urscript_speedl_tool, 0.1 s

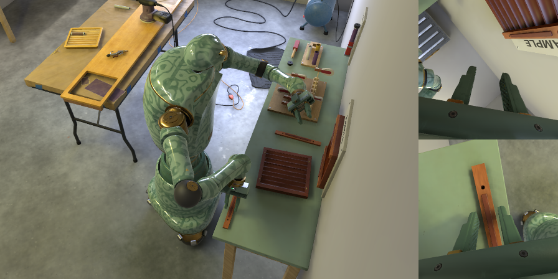R 94 1327 759, -12 92 -38, -95 1 32, 31. L 401 1106 1052, -1 -6 -100, 66 -75 4, 38. Camera 1361, 0 76 65, 100 0 0

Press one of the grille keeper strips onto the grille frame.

speedl(in_tool([-0.018, -0.001, 0.057, 0.00, 0.00, 0.00]), a=5) # right
rq_move(184) # right
speedl(in_tool([0.000, 0.000, 0.000, 0.00, 0.00, 0.00]), a=5) # left
rq_move(167) # left
